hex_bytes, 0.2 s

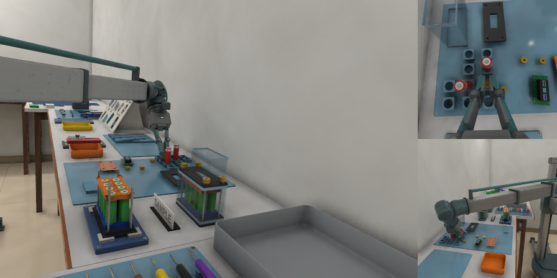R -130 235 948, 29 81 -51, -87 0 -49, 7. Base. Camera 1086, 2 19 98, 100 -9 0

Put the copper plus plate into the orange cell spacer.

81A7FF7D9800800800F30800800800
